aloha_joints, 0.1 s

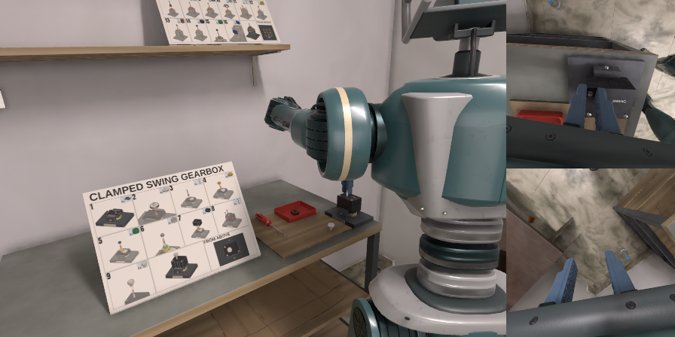R joints 115 54 -123 120 -82 72 -121, 390 -228 179, -1 0 -100, -2 100 0, 40. L joints 92 19 -112 81 -85 70 -5, 505 75 97, 1 0 -100, -91 -41 0, 13. Torso joints 487. Base. Camera -549 346 530, 95 6 -30, 5 -100 -6
[1.613, 0.331, -1.948, 1.421, -1.476, 1.214, -0.084, 0.12, 2.010, 0.935, -2.148, 2.086, -1.439, 1.263, -2.103, 0.36, 0.487, 0.000, 0.000, 0.000]

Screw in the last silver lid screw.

[1.617, 0.328, -1.955, 1.420, -1.472, 1.212, 0.423, 0.12, 2.011, 0.936, -2.148, 2.086, -1.439, 1.263, -2.103, 0.36, 0.487, 0.000, 0.000, 0.000]
